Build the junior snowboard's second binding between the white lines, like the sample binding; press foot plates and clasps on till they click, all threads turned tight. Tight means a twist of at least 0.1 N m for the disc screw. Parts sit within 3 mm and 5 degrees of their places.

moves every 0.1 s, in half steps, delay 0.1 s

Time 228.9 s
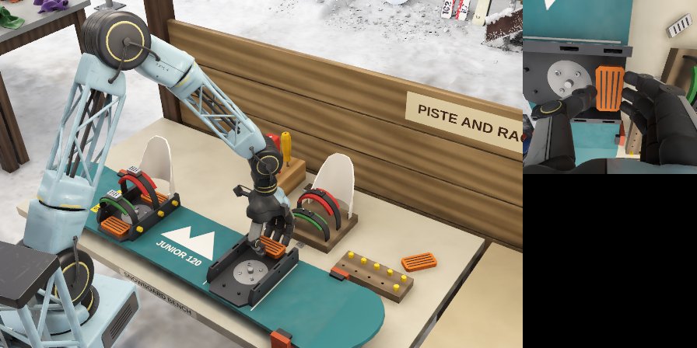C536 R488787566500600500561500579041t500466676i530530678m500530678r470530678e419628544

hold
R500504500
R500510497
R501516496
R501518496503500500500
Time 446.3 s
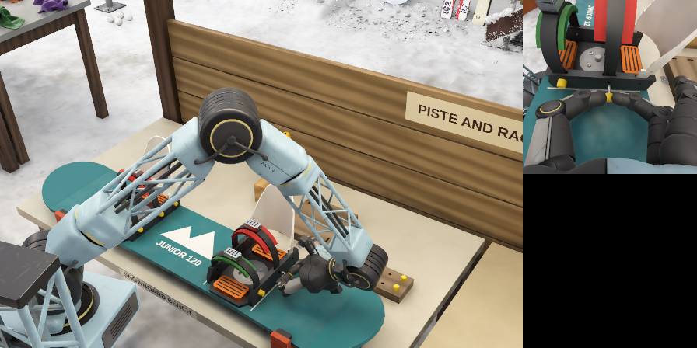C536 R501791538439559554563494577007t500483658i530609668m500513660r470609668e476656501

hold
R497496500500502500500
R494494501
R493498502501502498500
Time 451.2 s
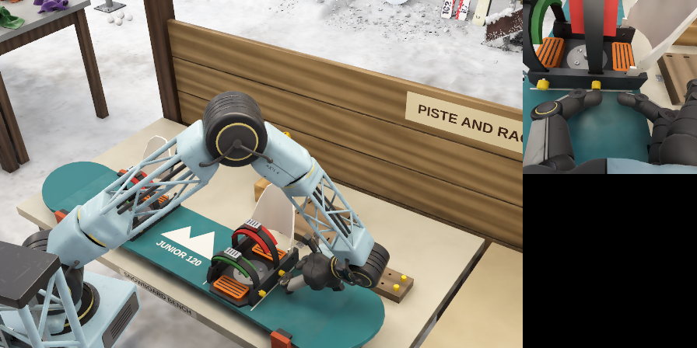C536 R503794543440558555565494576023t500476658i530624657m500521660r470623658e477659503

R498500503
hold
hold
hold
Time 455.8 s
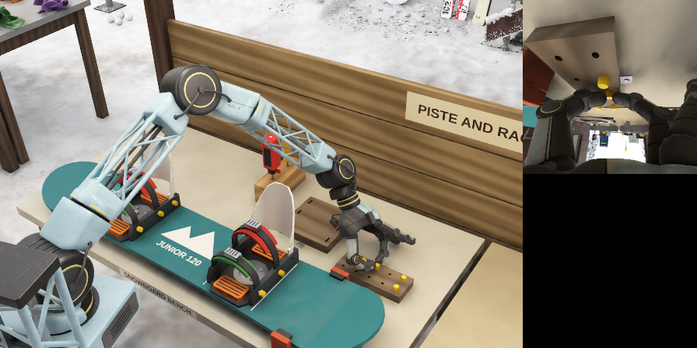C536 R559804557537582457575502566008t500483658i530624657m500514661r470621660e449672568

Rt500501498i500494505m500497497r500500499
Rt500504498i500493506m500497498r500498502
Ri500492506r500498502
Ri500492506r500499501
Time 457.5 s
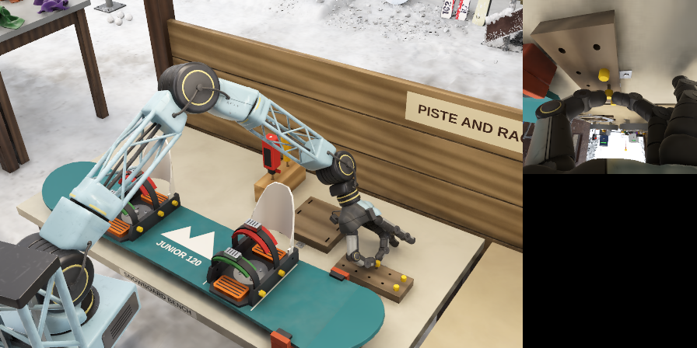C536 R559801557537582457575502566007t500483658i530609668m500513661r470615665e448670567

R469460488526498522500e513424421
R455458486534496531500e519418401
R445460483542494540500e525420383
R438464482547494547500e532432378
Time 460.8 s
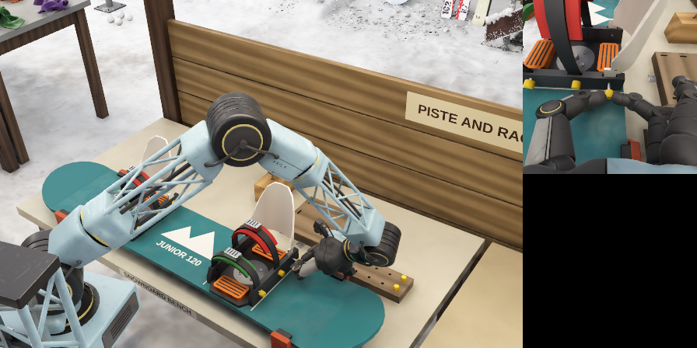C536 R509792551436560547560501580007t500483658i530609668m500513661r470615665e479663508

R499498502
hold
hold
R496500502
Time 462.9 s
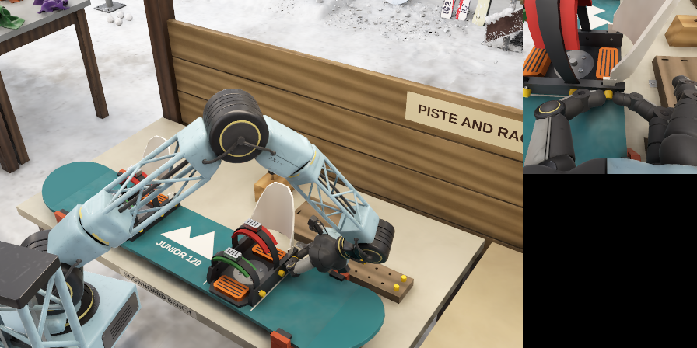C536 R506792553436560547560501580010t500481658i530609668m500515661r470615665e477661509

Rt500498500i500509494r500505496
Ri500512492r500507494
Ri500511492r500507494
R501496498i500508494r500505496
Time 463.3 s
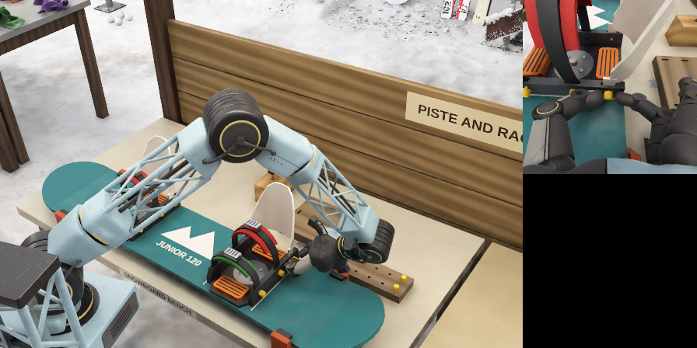C536 R506792553436560547560501580017t500478658i530618662m500519661r470620661e477661509

R505492496r500504496
R512484497495502494500
R521476499488502486500i500501499
R533466503480502474500
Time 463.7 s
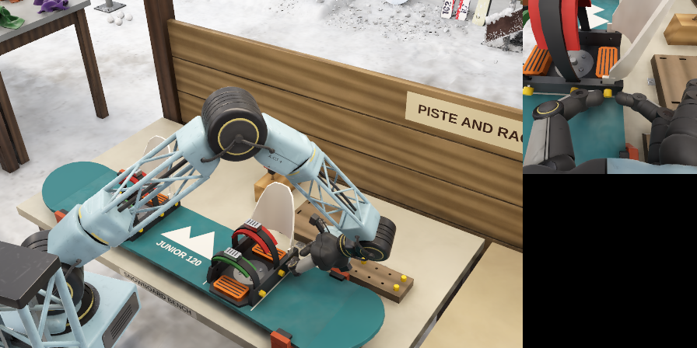C536 R508790553438563547561501579018t500478658i530624658m500519661r470624658e477660509

R544462506471504465500
R553460513463506456500
R557462518456506449500
R558466523452506445500e412434551
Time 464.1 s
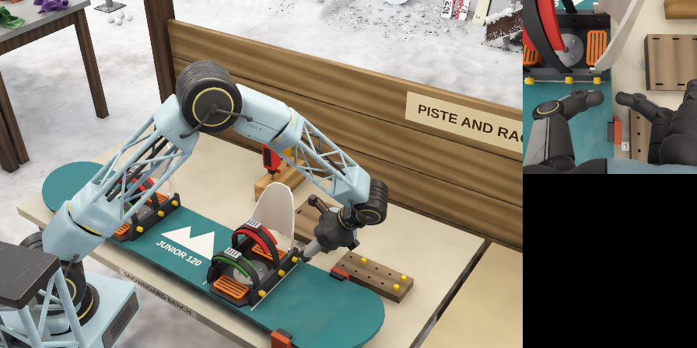C536 R517783554458584533564502577018t500478658i530624657m500519661r470624657e465648516

R558472523450506444500e424446540
R560482521450506444500e439466543
R557494521450504446500e449486562
R553514523452504450500e462510582
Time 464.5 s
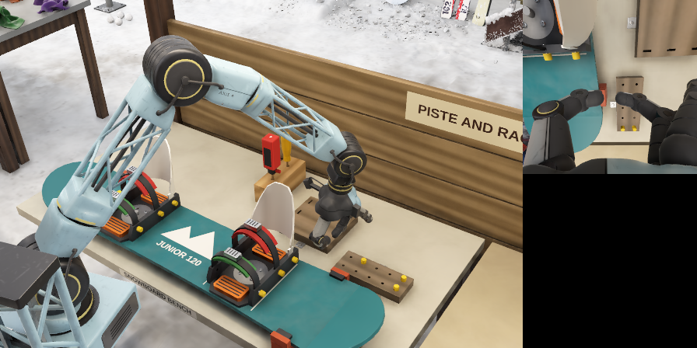C536 R530779557493600503569503573018t500478658i530625657m500519661r470624657e450638525

R554530522454506452500e471532599
R554546522454506452500e479554615
R554556522453504453500e484574625
R548560520453504456500e485592630
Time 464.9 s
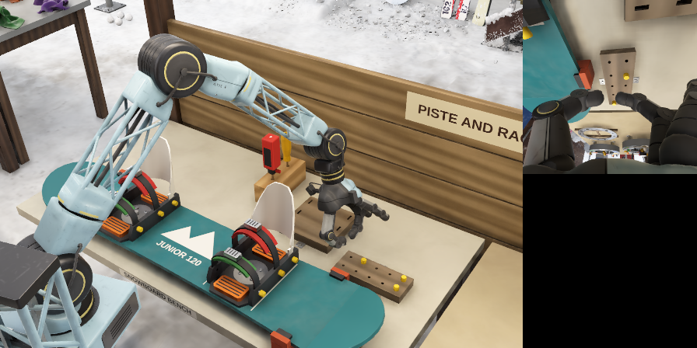C536 R541785561523593472573502569018t500478658i530625657m500519661r470624657e445643542

R545560517459502461500e481604629
R536552515466502466500e475602617
R524538508476502476500e479582585
R514526505485500486500
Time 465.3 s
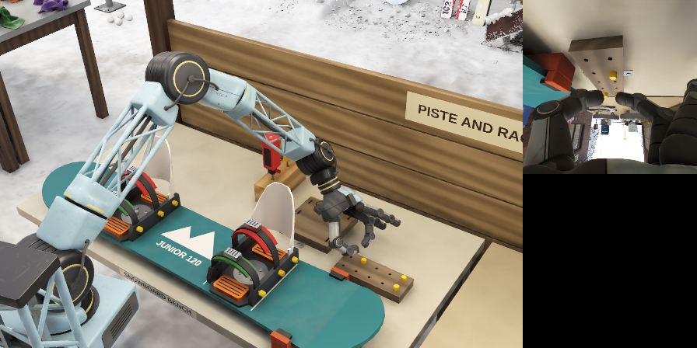C536 R550795563543575450575501566018t500478658i530625657m500519661r470624657e443662566

R506516499
hold
R498504499498500499500
R500502500
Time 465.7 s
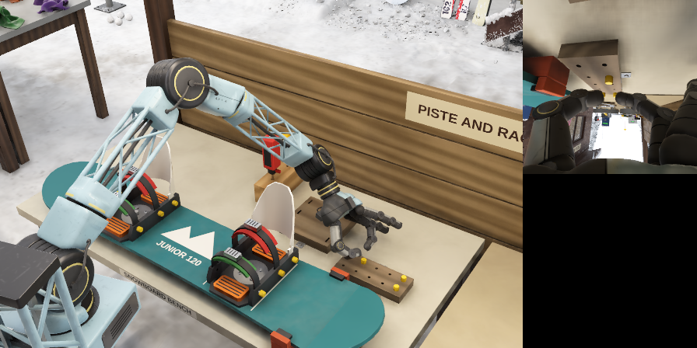C536 R551798564545571447575501566018t500478658i530625657m500519661r470624657e441669572

hold
hold
R498508499
R497518500498500499500
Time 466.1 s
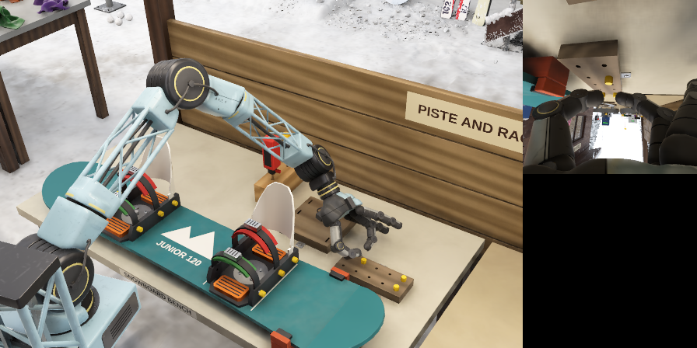C536 R551798564546571446575501566018t500478658i530625657m500519661r470624657e441670572

R499526502
R499528502
R500522500500498500500
R500514500
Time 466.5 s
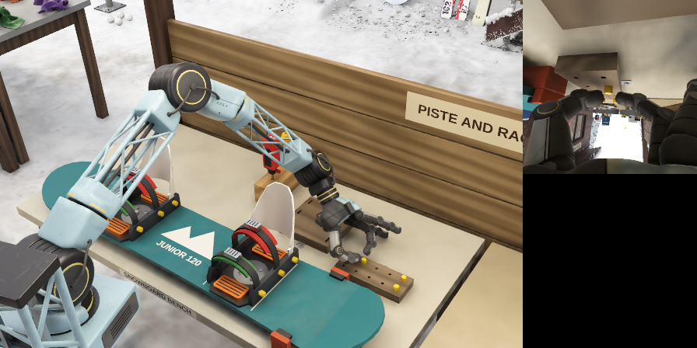C536 R551803564546570446575502566018t500478658i530625657m500519661r470624657e442673574

R500504500
hold
Rt500502499m500497499
Rt500505499m500494499
hold
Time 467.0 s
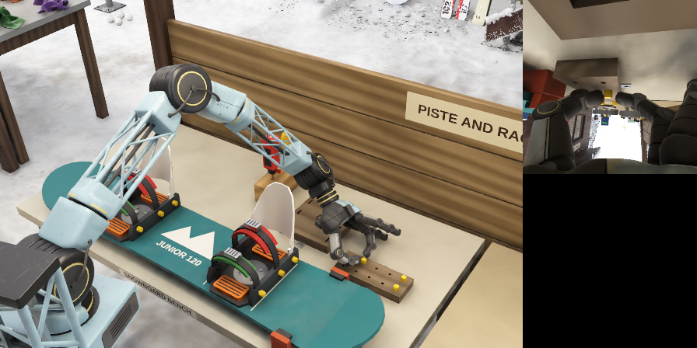C536 R551804564546570446575502566018t500478658i530625657m500519661r470624657e442674575

Rt500504500m500495500
Rt500504500m500495500
Rm500495500
Rt500500499i500499501m500498499r500499501
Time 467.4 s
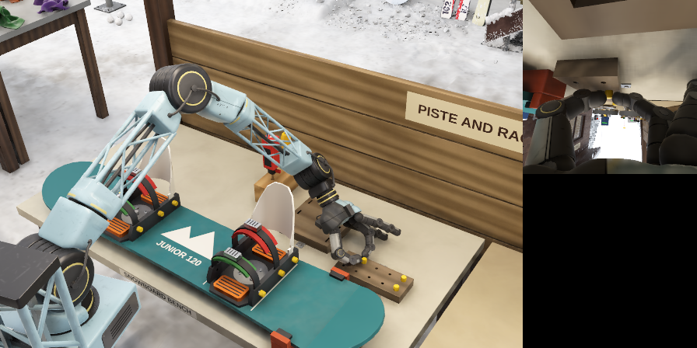C536 R551804564546570446575502566007t500483658i530625657m500513660r470624657e442674575

Ri500494505m500497497r500495505
Rt500501498i500493506r500493506
Rt500504498i500493506m500496498r500493506
Ri500492506r500495504
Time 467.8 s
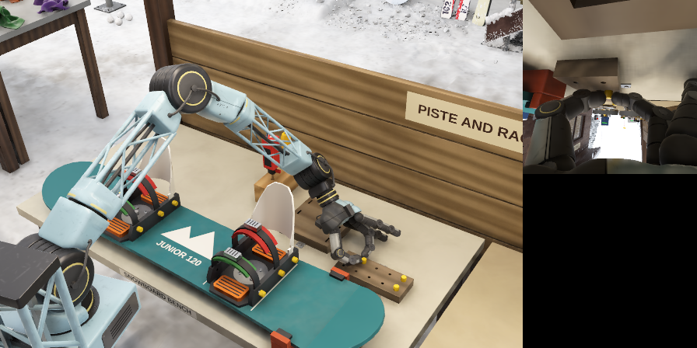C536 R551804564546570446575502566007t500482658i530620661m500512660r470621660e442674575

R500498500r500494504
R500496500
R500490500t500503499i500496503m500495498r500495503
R500488500i500496503r500496503
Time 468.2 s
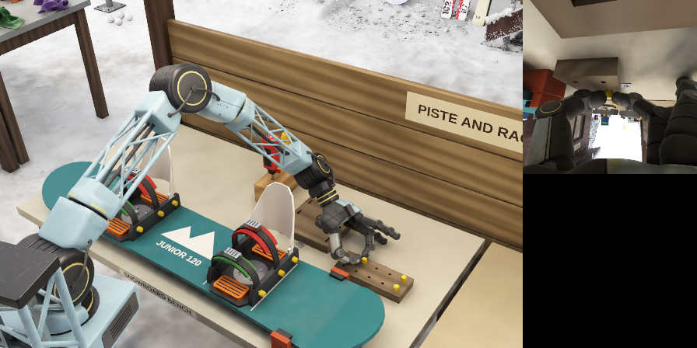C536 R551804564546570446575502566007t500483658i530613666m500513661r470613666e442674575

R500488500
R498492499
hold
hold
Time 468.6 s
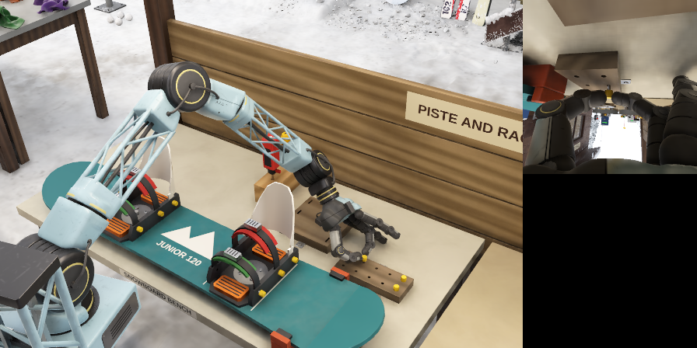C536 R551802564546570446575502566007t500483658i530609669m500513661r470610668e441673574

hold
R502496501
R500490500
R497472500500498500500
R493454499502494501500
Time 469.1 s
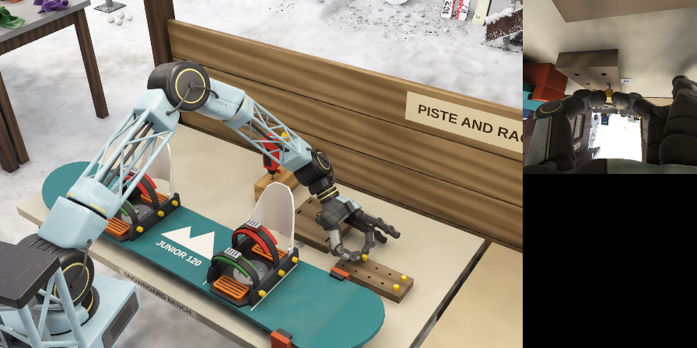C536 R551801564546570446575502566007t500482658i530609669m500513661r470609669e441672574

R489424501504488501500
R486404499506484502500
R484388501508480503500
R483382499506478505500
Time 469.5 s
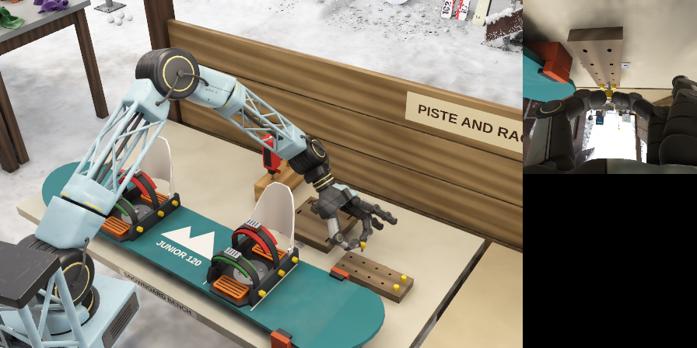C536 R549788564550572451570500572007t500482658i530609669m500513661r470609669e435659569

R480382500508476506500
R477384500508474506500
R474396498509468507500
R471414498511464509500
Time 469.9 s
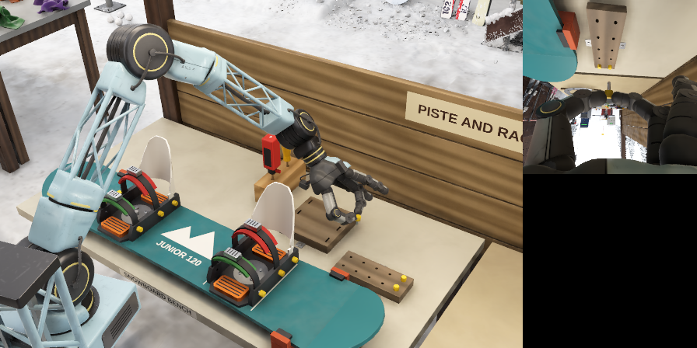C536 R545764564555576465556498583007t500482658i530609669m500513661r470609669e426638553

R468436498511460511500
R467458500512458514500
R466474499512456514500e485452405
R468480498512458514500e488462417
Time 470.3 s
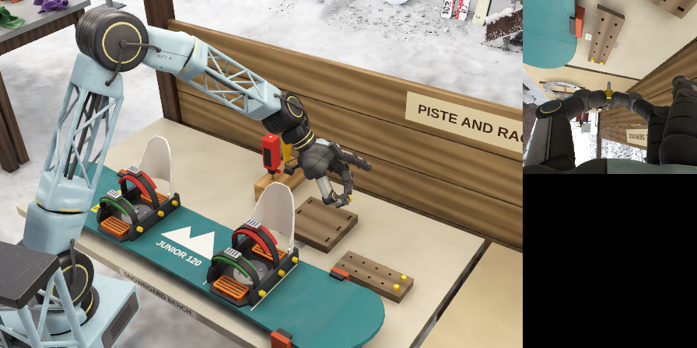C536 R539750565556582486531495595007t500482658i530609669m500513661r470609669e419623532

R470486500510462513500e495472428
R476490502509466512500e503480434
R477494500506470512500e508486438
R477494500506470512500e511490440
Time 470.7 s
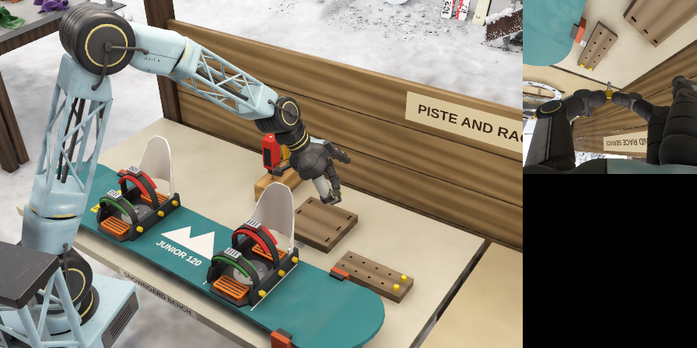C536 R533746565551586506505490599007t500482658i530609669m500513661r470609669e417616518

R476494502507470513500e511492443
R476494502506468515500e513494447
R476492502506466515500e514496450
R476490502506466515500e513498457
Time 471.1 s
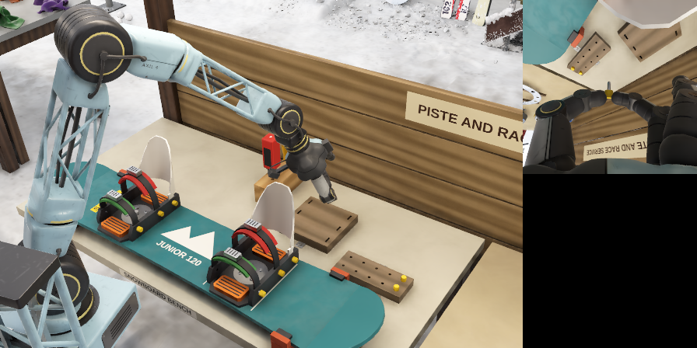C536 R528745565541589519484487598007t500482658i530609669m500513661r470609669e419614507

R473490502505464516500e515500464
R469490504502458520500e521504463
R466488504503452522500e528506464
R462486503502446524500
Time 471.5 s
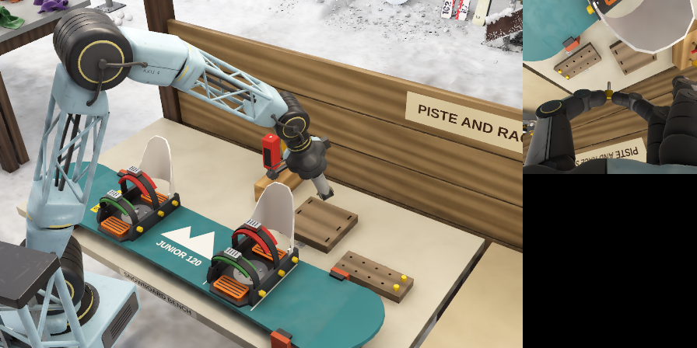C536 R521742566526592529461483590007t500482658i530609669m500513661r470609669e421614499

R455484506499438527500
R451486508497434530500
R450488509494432531500
R447492510490430530500
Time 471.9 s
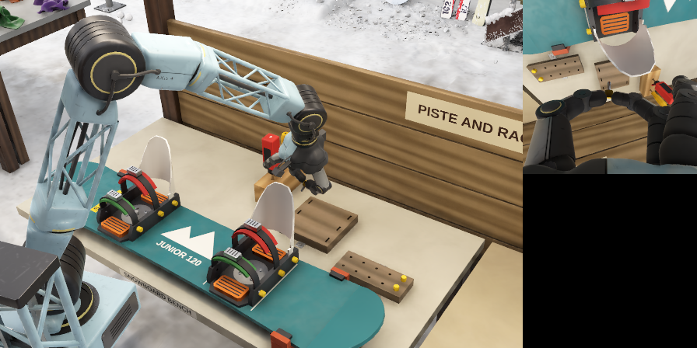C536 R512739567497595532431475568007t500482658i530609669m500513661r470609669e427616494

R446498511485430529500
R445502513482432527500
R445504513479434524500
R443504514476434522500
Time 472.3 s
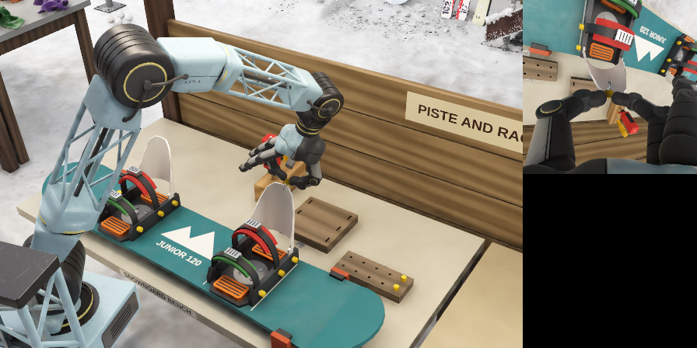C536 R500738568468594515412465532007t500482658i530609669m500513661r470609669e438622497

R442506513472434519500
R442508513471434515500
R439508513470434510500
R438508515469434507500
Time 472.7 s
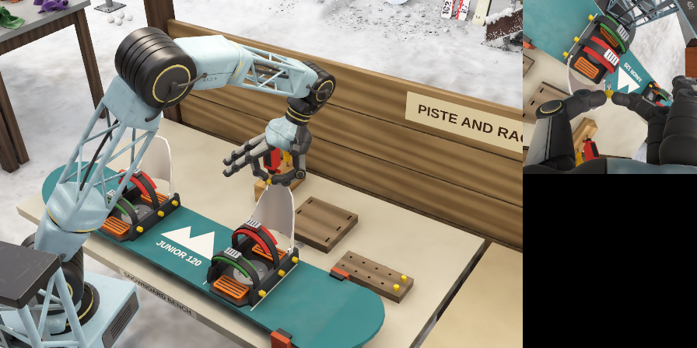C536 R489739569458589481410457497007t500482658i530609669m500513661r470609669e445628508

R438514515469436504500
R436524514470436500500
R435538513469436494500
R435556513471438492500
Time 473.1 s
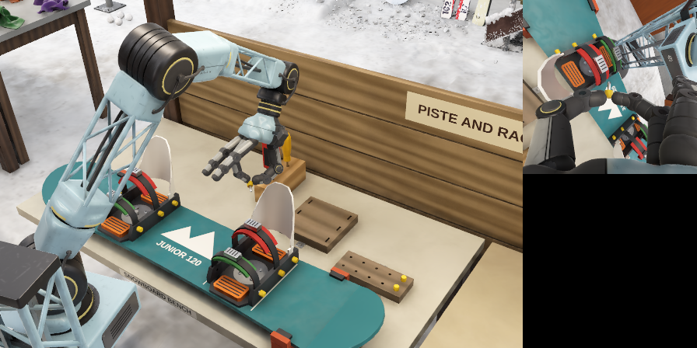C536 R476741571472581448420451466007t500482658i530609669m500513661r470609669e443630520

R435578513473440489500
R439598511475442486500
R441614507479448484500
R449622506484454485500
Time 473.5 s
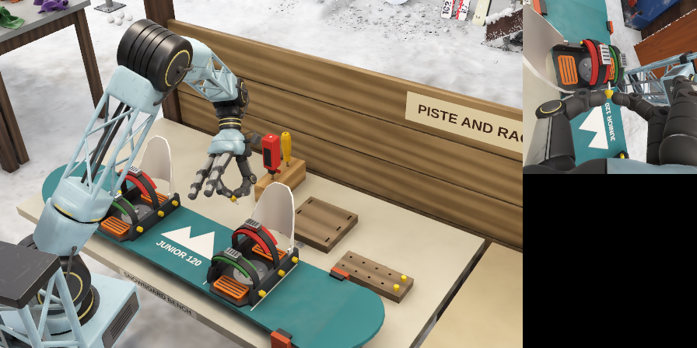C536 R464755572505570429435448445007t500482658i530609669m500513661r470609669e439634535

R463620502490464487500
R476608499495474491500e511558567
R487590497498484496500e518554549
R498570496500492497500e517542533
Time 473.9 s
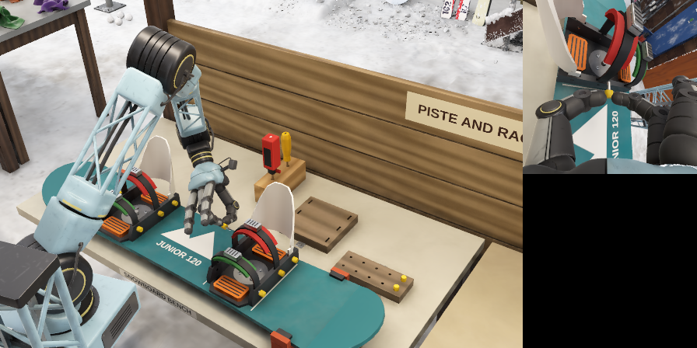C536 R457779573530561427446448434007t500482658i530609669m500513661r470609669e439646552

R504544495
R504526495
R502514497502500501500
hold
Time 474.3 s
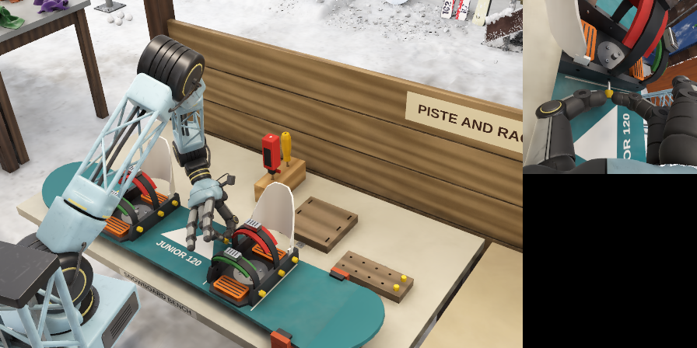C536 R457789572534560428448448432007t500482658i530609669m500513661r470609669e442653557

hold
hold
hold
R501500496502502501500
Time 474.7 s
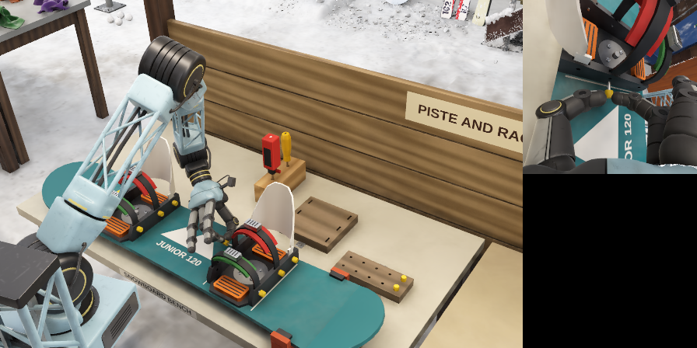C536 R457790572533561428448448432007t500482658i530609669m500513661r470609669e442653557

R502498491502506504500
R505500491
R505504494
R505506496
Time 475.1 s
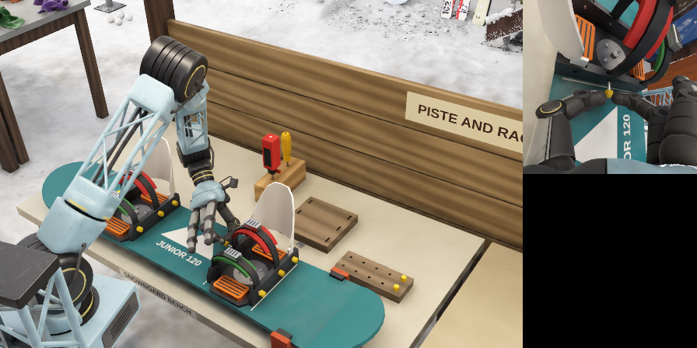C536 R458790571530562428447448433007t500482658i530609669m500513661r470609669e443652556

R505504496
R505502496
R504502495
R504502495
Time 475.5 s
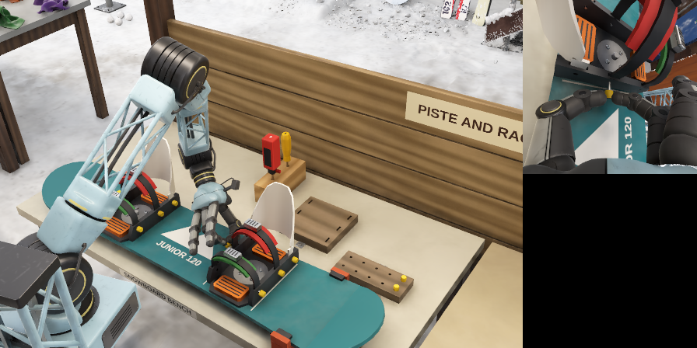C536 R459791570530562428447448433007t500482658i530609669m500513661r470609669e444653556

R504500495
hold
hold
hold
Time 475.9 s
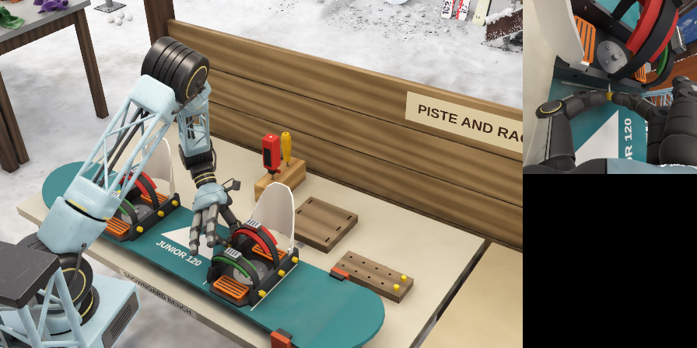C536 R459791569530562428447448433007t500482658i530609669m500513661r470609669e444653555

R499500502
R496500505
R494498505
R491496505
R494494505
R495494504
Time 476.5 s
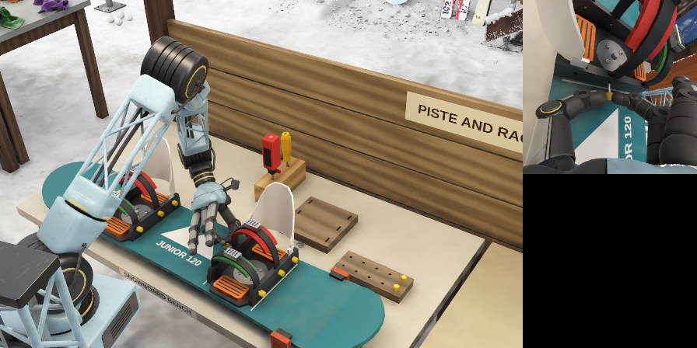C536 R458791570530562428447448433007t500482658i530609669m500513661r470609669e444653556

hold
hold
hold
R502498501503500502500
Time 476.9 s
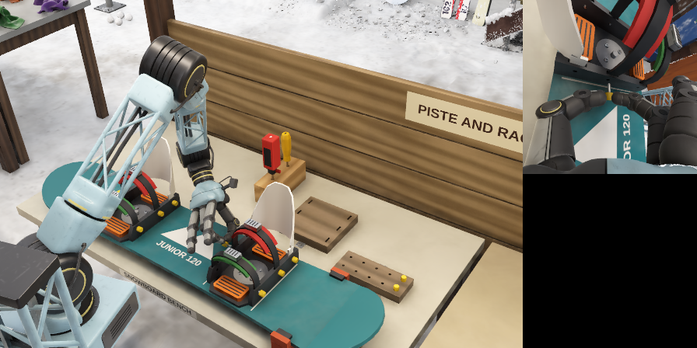C536 R457790571530562428447448433007t500482658i530609669m500513661r470609669e443652556

R503496500505500506500
R505498496505502506500
R506502495
R506504495
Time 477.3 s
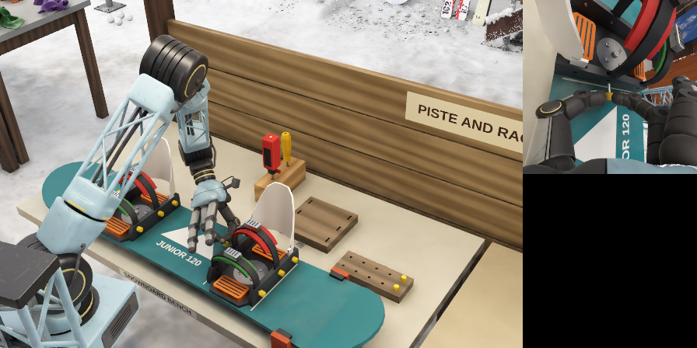C536 R458790571528565429449448432007t500482658i530609669m500513661r470609669e444651553

R505504496
R504504495
R504504498
R504502498
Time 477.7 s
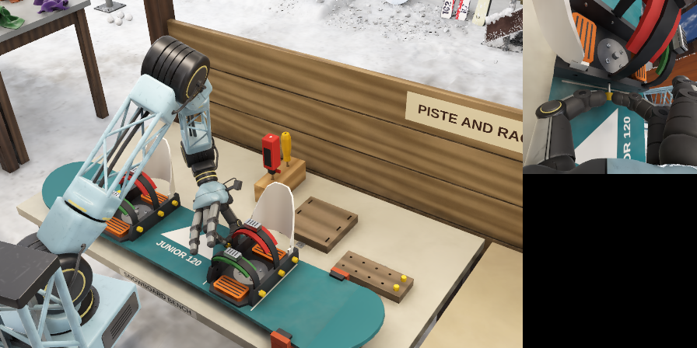C536 R459791570528565429448448432007t500482658i530609669m500513661r470609669e445651553

R504498498
R502498497
hold
hold
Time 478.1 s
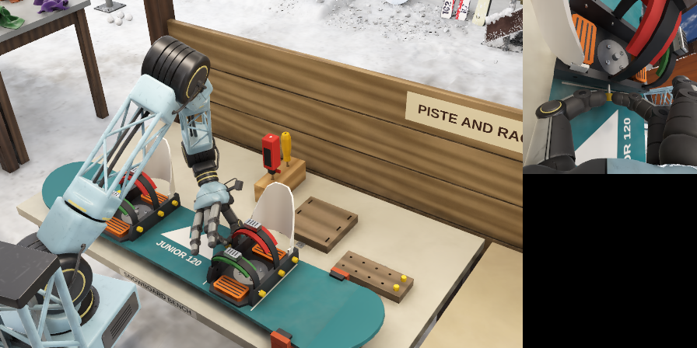C536 R459791569528565429449448432007t500482658i530609669m500513661r470609669e445651553

hold
R496500502
R494500505
R491496508
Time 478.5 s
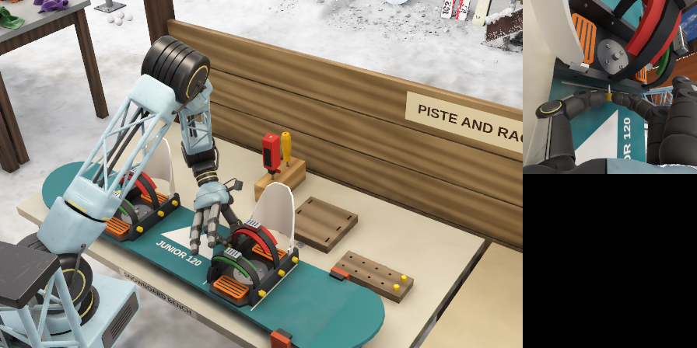C536 R459791570528565429448448432007t500482658i530609669m500513661r470609669e445651553

R491494508
R491494505
R492496504
R496496502
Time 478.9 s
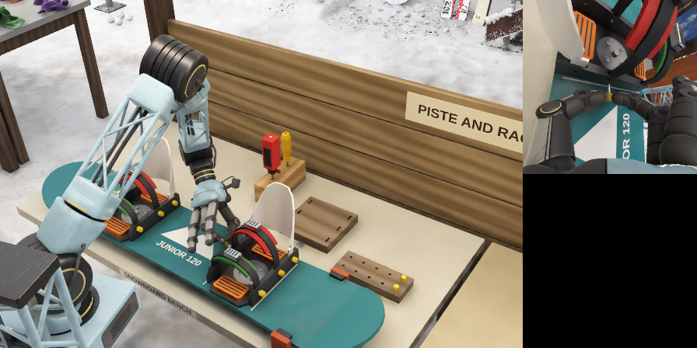C536 R457790571528565429449448432007t500482658i530609669m500513661r470609669e444651554

hold
hold
hold
R504500498498504496500
R506498495496510495500
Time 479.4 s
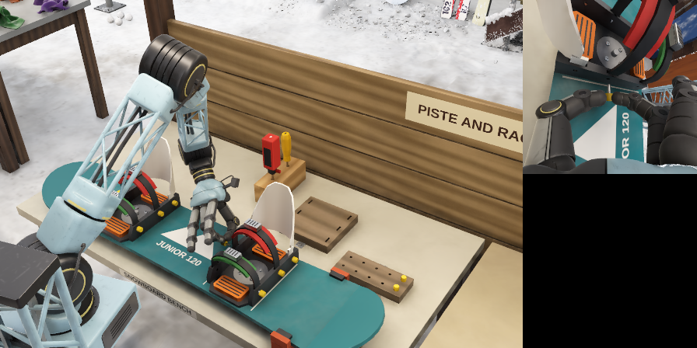C536 R457790571528565429449448432007t500482658i530609669m500513661r470609669e444651554

R509500495
R509504495498504499500
R506506495
R505504496
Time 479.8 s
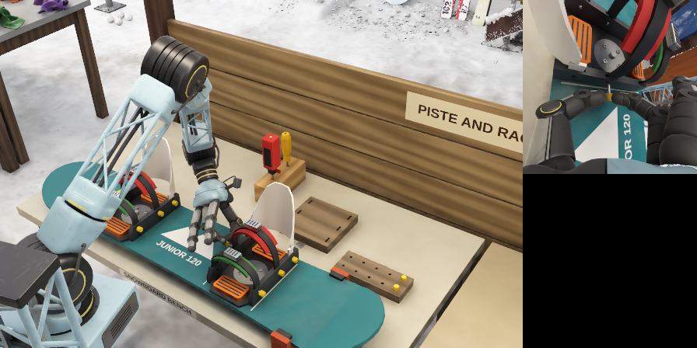C536 R458790570526563427444448435007t500482658i530609669m500513661r470609669e444652554

R504502495
R504502495
R502502497
R504500498
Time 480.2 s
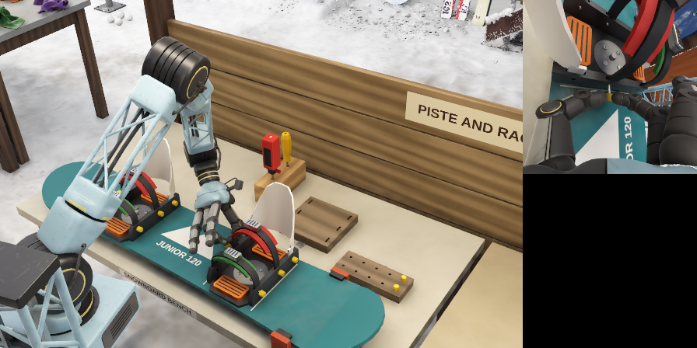C536 R459790569526563427444448435007t500482658i530609669m500513661r470609669e445652554

hold
R501500498
hold
hold
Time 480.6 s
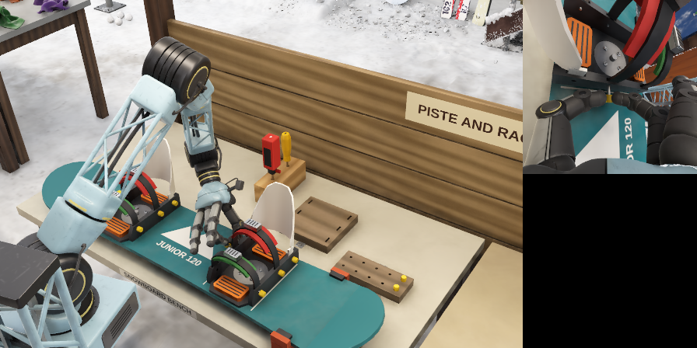C536 R460790569526563427444448435007t500482658i530609669m500513661r470609669e445652554

R499500502
R495498504
R492498507
R491496508
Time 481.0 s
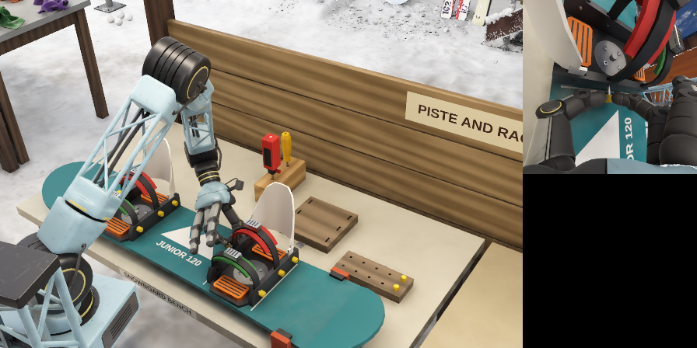C536 R460790569526563427444448435007t500482658i530609669m500513661r470609669e445652554

R492496507
R495496504
hold
R500500500
